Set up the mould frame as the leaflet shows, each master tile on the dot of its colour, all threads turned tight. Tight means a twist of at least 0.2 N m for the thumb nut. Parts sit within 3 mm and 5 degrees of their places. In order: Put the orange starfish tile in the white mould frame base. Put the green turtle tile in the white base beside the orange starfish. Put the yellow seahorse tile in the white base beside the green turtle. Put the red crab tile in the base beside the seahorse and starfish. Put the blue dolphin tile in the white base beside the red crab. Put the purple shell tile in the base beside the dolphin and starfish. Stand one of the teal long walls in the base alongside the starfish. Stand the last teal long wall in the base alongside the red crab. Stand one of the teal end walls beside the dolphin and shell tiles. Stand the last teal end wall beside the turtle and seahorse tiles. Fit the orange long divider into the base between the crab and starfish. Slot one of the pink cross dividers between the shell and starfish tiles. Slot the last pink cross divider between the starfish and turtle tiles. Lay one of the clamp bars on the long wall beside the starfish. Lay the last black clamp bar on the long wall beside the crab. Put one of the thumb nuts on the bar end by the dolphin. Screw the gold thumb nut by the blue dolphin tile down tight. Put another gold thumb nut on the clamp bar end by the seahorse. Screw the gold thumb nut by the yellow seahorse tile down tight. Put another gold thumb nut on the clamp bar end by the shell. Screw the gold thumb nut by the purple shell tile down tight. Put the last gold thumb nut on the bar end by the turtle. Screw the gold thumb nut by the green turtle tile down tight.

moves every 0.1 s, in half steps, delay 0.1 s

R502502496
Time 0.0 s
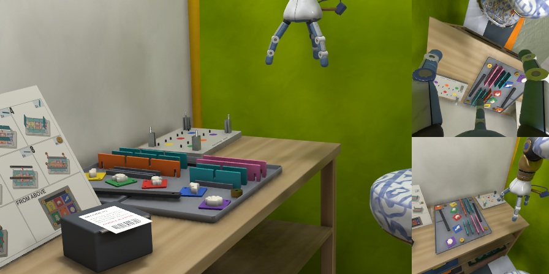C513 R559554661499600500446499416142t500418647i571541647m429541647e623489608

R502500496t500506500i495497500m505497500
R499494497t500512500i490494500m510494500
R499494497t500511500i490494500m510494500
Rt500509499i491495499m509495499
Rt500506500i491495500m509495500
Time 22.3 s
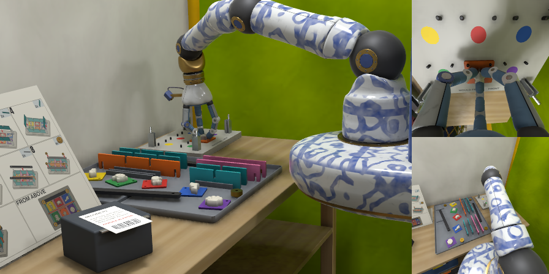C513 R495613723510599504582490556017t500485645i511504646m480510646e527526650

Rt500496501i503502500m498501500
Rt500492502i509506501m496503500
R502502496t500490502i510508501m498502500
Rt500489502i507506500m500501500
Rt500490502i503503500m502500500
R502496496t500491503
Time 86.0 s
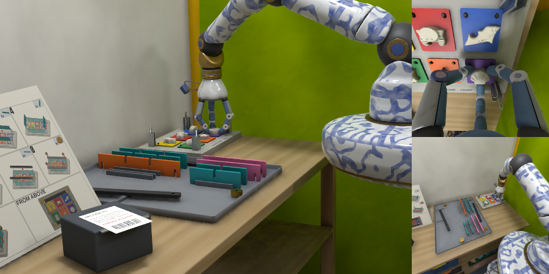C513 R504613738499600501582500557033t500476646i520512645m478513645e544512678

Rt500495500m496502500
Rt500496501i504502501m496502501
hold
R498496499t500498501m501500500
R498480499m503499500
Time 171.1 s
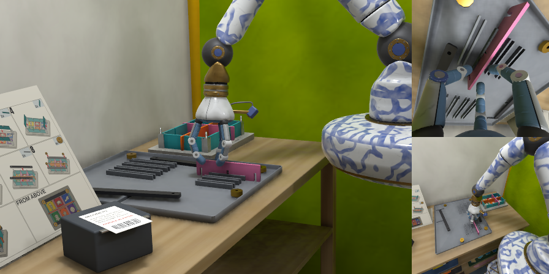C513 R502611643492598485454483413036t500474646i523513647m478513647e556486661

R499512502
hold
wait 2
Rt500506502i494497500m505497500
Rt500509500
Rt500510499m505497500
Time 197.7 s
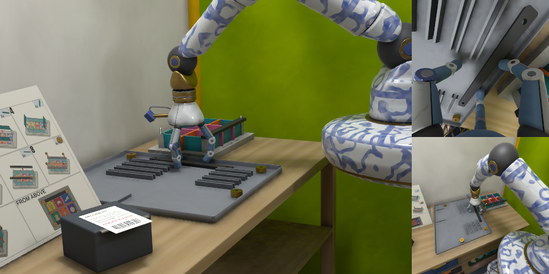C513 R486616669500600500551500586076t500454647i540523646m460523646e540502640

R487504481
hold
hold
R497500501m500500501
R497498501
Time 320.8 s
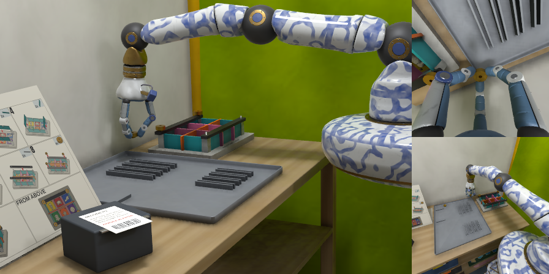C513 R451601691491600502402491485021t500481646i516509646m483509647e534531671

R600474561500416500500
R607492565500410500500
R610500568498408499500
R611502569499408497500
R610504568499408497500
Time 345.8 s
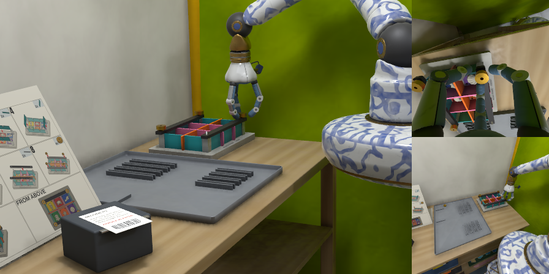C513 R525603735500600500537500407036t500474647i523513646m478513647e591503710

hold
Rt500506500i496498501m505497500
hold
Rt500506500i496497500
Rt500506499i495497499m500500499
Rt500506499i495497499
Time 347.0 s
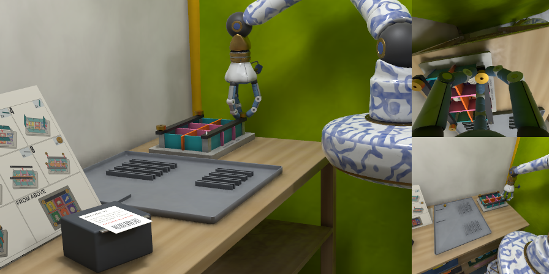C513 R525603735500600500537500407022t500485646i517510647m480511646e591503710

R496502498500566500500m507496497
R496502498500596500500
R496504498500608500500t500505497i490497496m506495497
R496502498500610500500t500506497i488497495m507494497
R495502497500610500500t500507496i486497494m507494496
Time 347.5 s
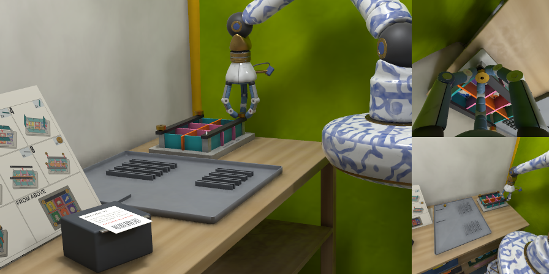C513 R525603735500600500469500405021t500485646i518508647m482512646e588499706

R495502497500610500500e487486485
R492502498500612500500
R492502498500610500500t500508496
R491502500500610500500i485498494m507496497
R493502501500610500500
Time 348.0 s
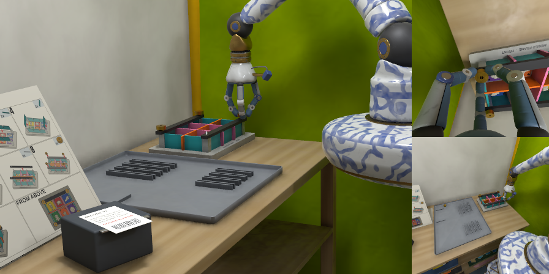C513 R525602735500600499403500474021t500484646i518507646m482509645e583495701

R493502501500610500500
R493502501501610498500
R492502503501612498500
R492502503501610498500
R494502504502610501500
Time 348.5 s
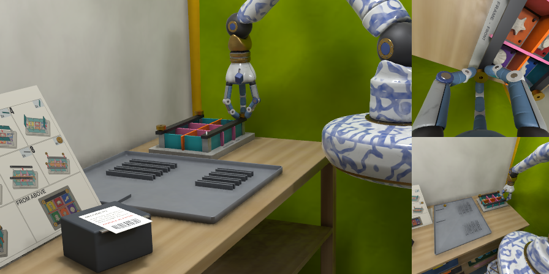C513 R525602735501600499426501567021t500483646i517507646m482509645e576493695

R494504504502610501500e489494486
R497504503501612498500
R497504503501610498500
R497504503501610498500
R498504504501608498500
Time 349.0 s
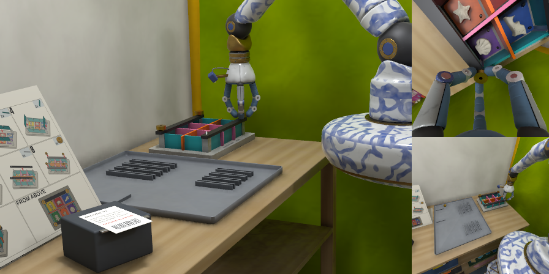C513 R524602735500600499515501599021t500483646i516508646m480509646e570491689

R499504502501608498500i488496495m509499497
R501504503501610498500
R502504501501612498500
R500504500499610497500
R501504498499610497500
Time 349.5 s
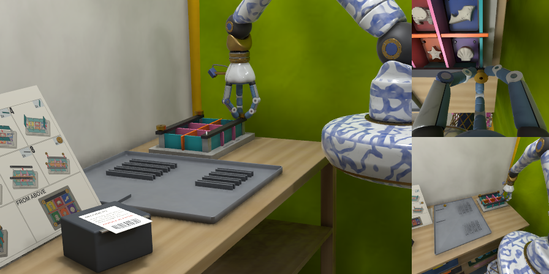C513 R524602735499600500591501542021t500484646i517508646m481510646e564491683

R501504498499610497500e484504486
R502504496500610496500
R502504496499588497500
R500504496501546498500
hold
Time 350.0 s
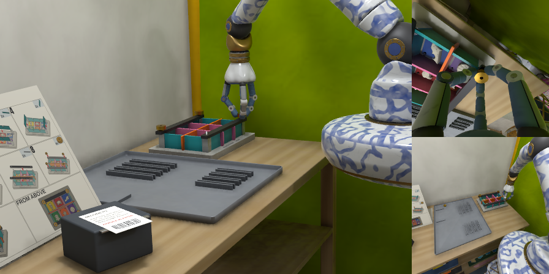C513 R524602736499600500590500457021t500484646i517507646m482511646e558493678

hold
Rt501507497i490498496m506497498
Rt500502499i496499499m502499499
Rt500499500i501500500m499500500
Rt500499500i501501500m499501500
Rt500499500i501502500m498501500
Rt500498500i501502500m497502500
R499504497t500494499i504504499m496503500
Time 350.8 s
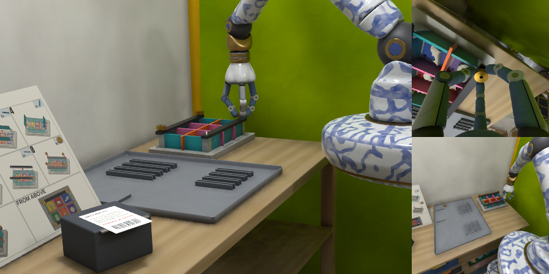C513 R525602735500600500590500456026t500481646i520508647m480511646e558493677

Rt500493500
Ri502503500m499501501
hold
R498504499500494500500
R498504499500456500500i499501500
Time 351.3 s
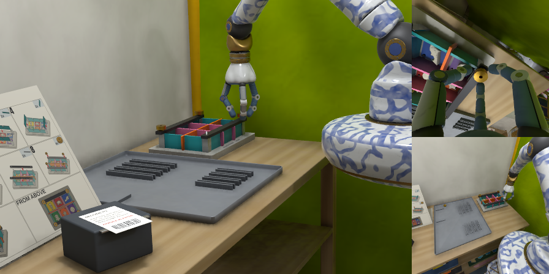C513 R525602735500600500590500456036t500474646i523512647m477513647e558493677

R497502501500416500500
R497500501499394502500
R497502501499390502500
R498502499499390502500e534494531
R498502499500390500500
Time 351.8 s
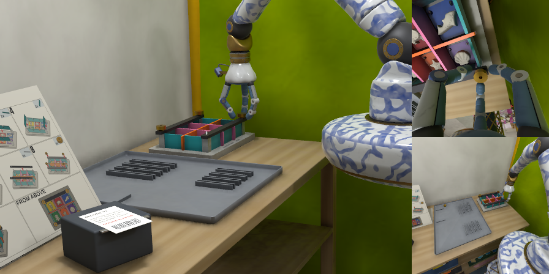C513 R525602735500600500594500533036t500474646i523513647m477513647e562492681

R498502499500392500500
R496502500499390502500
R497502501499388502500
R497502501499390502500
R496504498500392500500
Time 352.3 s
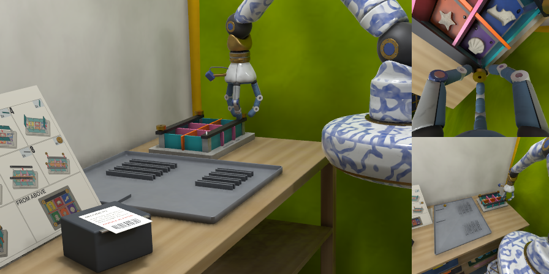C513 R525602735500600500524500597036t500474646i523513647m477513647e568491687

R498504499500390500500e535502529
R498502499499390502500
R497502501499392502500
R496502500500392500500
R497502501500390500500
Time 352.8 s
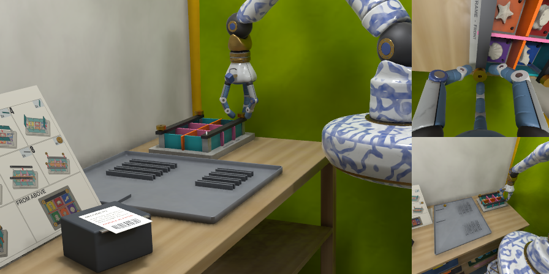C513 R525602735500600500432500574036t500474646i523513647m477513647e575492693

R499502502500390500500
R498504499500390500500
R496504498500390500500
R498502499500390500500e535512529
R497502501500390500500
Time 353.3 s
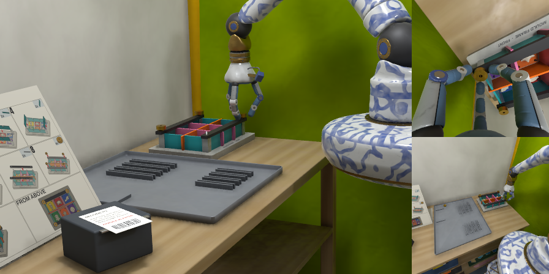C513 R525602735500600500401500483036t500474646i523513647m477513647e580494699

R497504501500390500500
R497504501500390500500
R498504499500392500500
R498502499500390500500
R498502499500390500500
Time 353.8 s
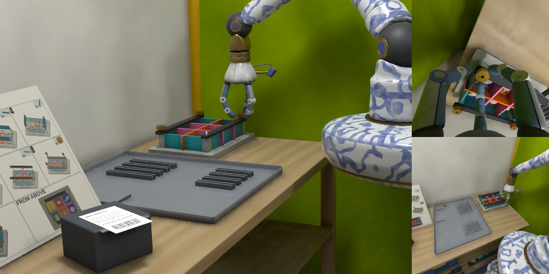C513 R525602735500600500460500408036t500474646i523513647m477513647e586498705

R498502499500390500500e532522526
R497504501500398500500
R497504501500434500500
R496504498500476500500
R496502498
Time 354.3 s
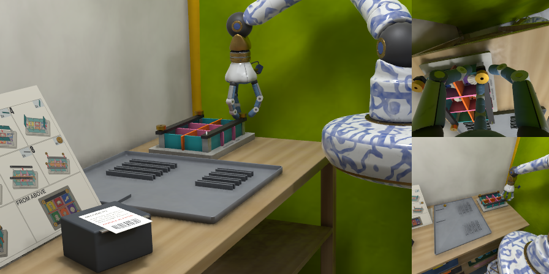C513 R525603735500600500536500407036t500474646i522513647m477513647e591503710

R498502499500500500500
hold
Rt500502500i498498500m503498500
Rt500504500i496497500m505497500
Rt500504500i496497500
Rt500504500i495498500m505497500
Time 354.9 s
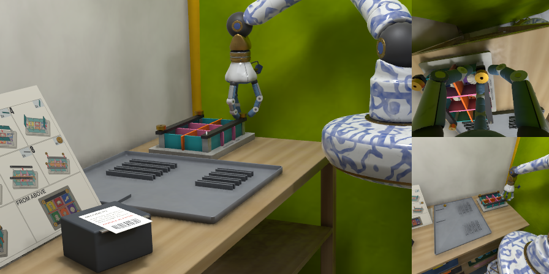C513 R525602735500600500537500407032t500476646i521512647m479512647e591503710

Rt500504500i495498500m500500499
Rt500504500i495498500m500500499
Rt500504500i500500499
Rt500504500
Rt500504500i501500499
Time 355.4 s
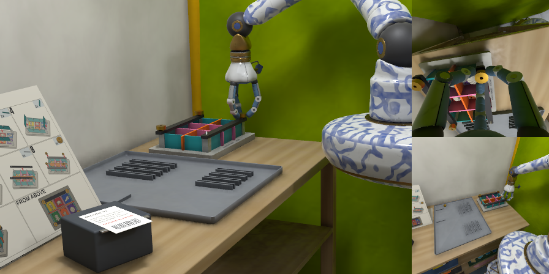C513 R525602735500600499537500407025t500483646i517510647m479512647e591503710

Rt500504500
Rt500501499i497498499m503498499
Rt500504498i493496497m508495497
Rt500507496i489494495m512493495
Rt500508496m512493494
R496502498500508500500
R496502498500544500500t500504498i493498497m508496496
R496502498500584500500
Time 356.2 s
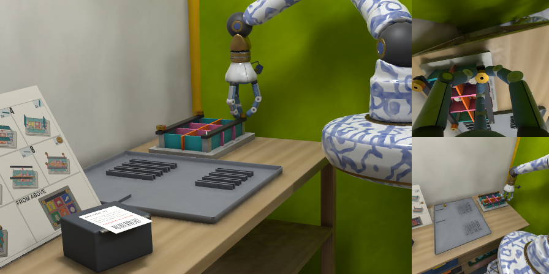C513 R525603735500600499532500405021t500485646i517508646m481511646e591503710

R496502498500604500500t500505498i492498497m507494497
R496502498500610500500i490497496m508493496
R495502497500610500500t500507497i488497495e487484485
R494502499500610500500m509493496
R494502499500610500500i487497495m508493496
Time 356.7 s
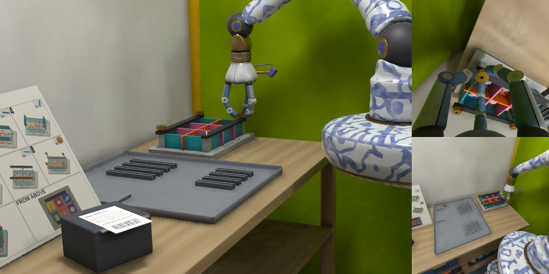C513 R525602735500600500442500418021t500485646i518508646m482511646e587498705

R492502498500610500500
R491502500500610500500i487498495m507493496
R493502501500612500500
R492504503500612500500
R492502503500610500500
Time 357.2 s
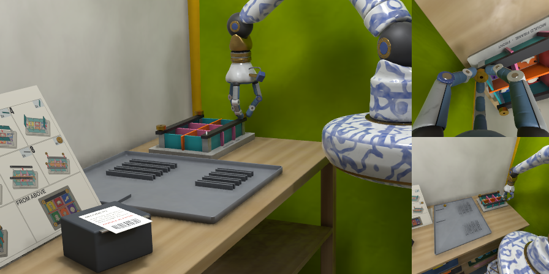C513 R525602735500600499400500504021t500484646i518508646m483510646e581494699

R492502503501610498500
R494504504501610498500e485494484
R494502504503612499500
R496502505502610501500
R496504505500610500500
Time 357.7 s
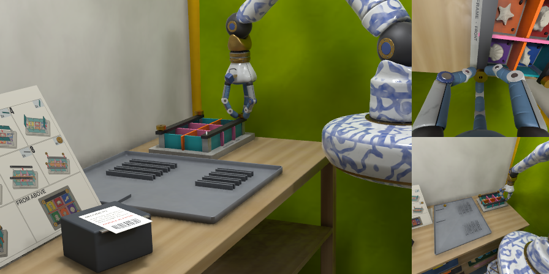C513 R525602735500600499448501586021t500483647i517507646m482509646e575492693

R497504503501610498500
R498504504501612498500t500510495i489500496m508496497
R498504504501610498500
R501504503501612498500
R501504503501610498500i490498496m509496496e487500485
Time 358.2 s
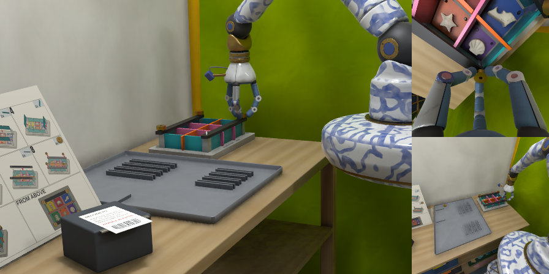C513 R524602735500600499543501590021t500484646i516509646m480509646e568491687

R502504501501610498500
R502504501499610497500
R501504498500612496500
R501504498500610496500
R502504496499610497500
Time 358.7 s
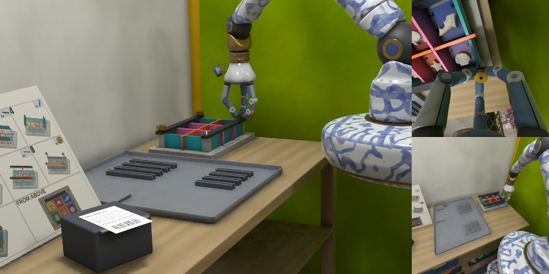C513 R524602736500600500599500513021t500484646i516508646m481509646e563492682

R502504496501604498500
R502504496501568498500
hold
hold
hold
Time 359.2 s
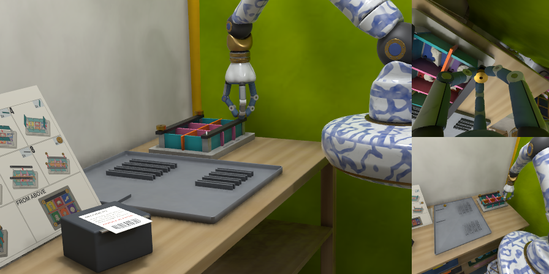C513 R525602736499600500589501455021t500484646i517508646m481509646e558493678

Rt500505498i495498498m504498498
Rt500499500i499500500m500500501
Ri501501500m499500500
Rt500499500i501501500m499501500
Rt500499500i501502500m498501500
Rt500498500i502502500m497502500
Rt500493500i504504500m497503500
Rt500492499m499502500
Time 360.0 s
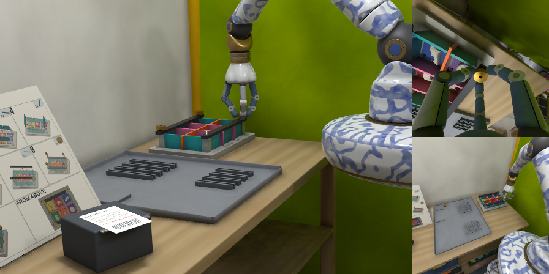C513 R525602735500600500590500456028t500480647i520510646m478511647e558493677

Rt500495500i502502500
Rt500499500
R496502498500478500500
R496502498500436500500
R498502499500402500500e530492529
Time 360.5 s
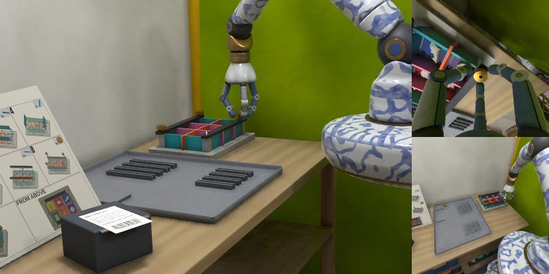C513 R525602735500600500594500466035t500474646i522513646m477512647e558493678

R497502501499392502500m500501500
R497502501499390502500
R498502499499390502500
R498502499499390502500
R497502501500390500500
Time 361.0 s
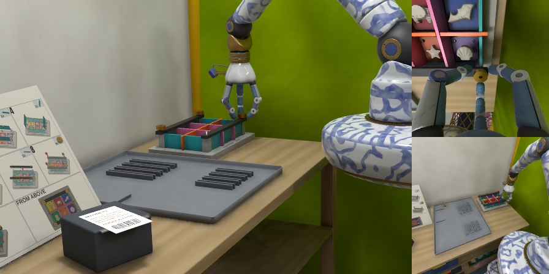C513 R525602735500600499581500559036t500474646i522513646m478513647e565492684

R497504501502390501500
R498504499499390502500
R498502499499390502500
R497502501500390500500e534502531
R497502501500390500500
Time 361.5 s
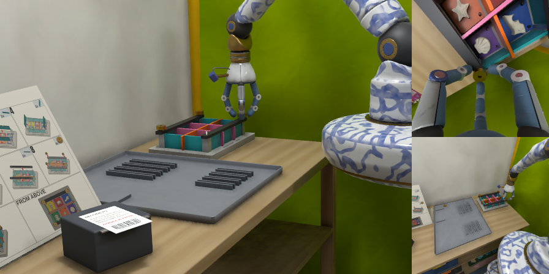C513 R525602735500600500494500600036t500474646i522513646m478513647e570491689

R497502501500392500500
R498502499499390502500
R498504499499390502500
R497504501500390500500
R497502501500392500500
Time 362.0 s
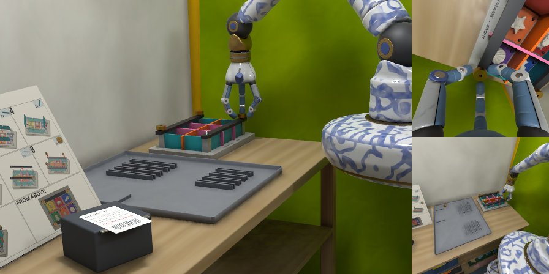C513 R525602735500600500413500550036t500474646i522513646m478513647e577493695

R498502499500390500500
R498502499500390500500
R496504500500390500500e533514528
R496504500500392500500
R499504502500390500500
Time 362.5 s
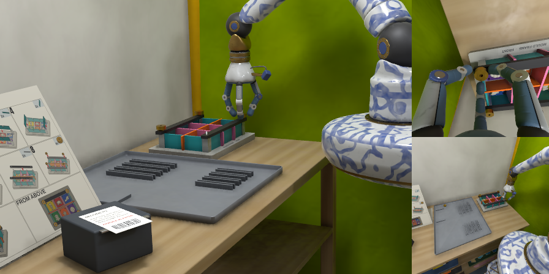C513 R525602735500600500411500455036t500474646i522513646m478513647e582495701

R498502499500390500500
R498502499500390500500
R498502499500390500500e532520526
R498504499500390500500
R497504501500390500500
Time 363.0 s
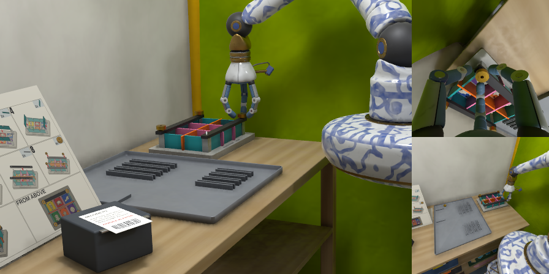C513 R525602735500600499488500401036t500474646i522513646m478513647e588500707

R497504501500414500500
R498502499500456500500
R496502498
hold
R498504499500500500500
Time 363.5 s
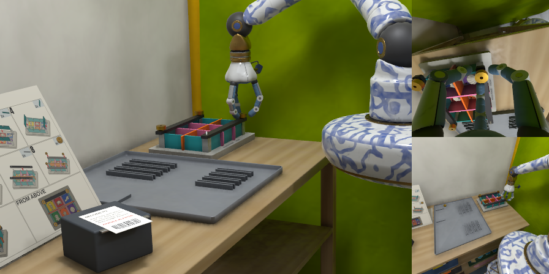C513 R525602735500600499537499407036t500474646i522513646m478513647e591503710

hold
hold
Rt500505500i496498500m504497500
hold
Rt500505500i496498500m504497500
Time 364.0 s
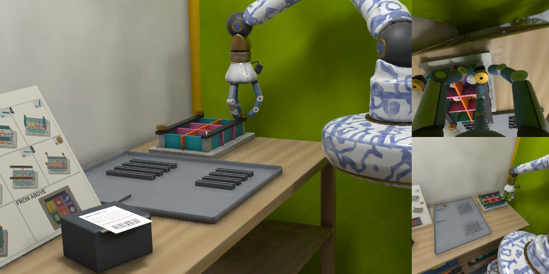C513 R525603735500600499537499407032t500477646i521512646m479512647e591503710

Rt500505500i496498500m500500499
Rt500504500i496498500m500500499
Rt500505500i496498500
Rt500505500i498499500
Rt500502500i501500500
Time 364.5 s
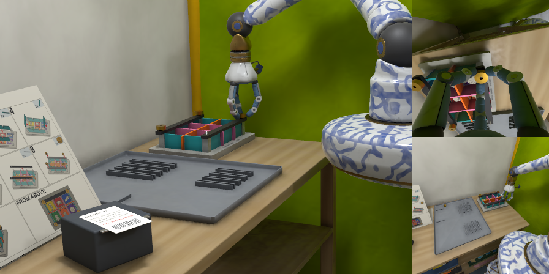C513 R525603735500600499537499407024t500484647i516510647m478512647e591503710

Rt500502498i495497497m505497498
Rt500505497i491494495m509495496
Ri491495496
Ri492496497m508496497
R496502500500524500500
R496502498500566500500
R496502498500598500500m507495497
R496502498500608500500t500505498i490497496m507493497e490482484
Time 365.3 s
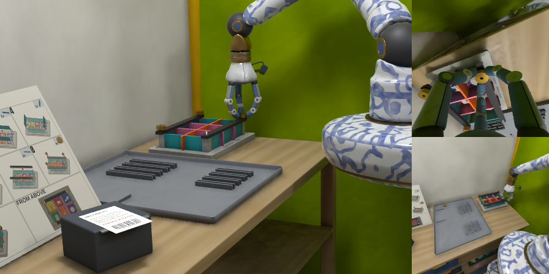C513 R525603735500600499508499400022t500485646i517508646m481513646e590502709

R495502497500610500500t500506497i488497495m508492496
R494502499500610500500t500507497i486497494
R494502499501612498500i486498494
R494502499500612500500i485499494
R493502501500610500500
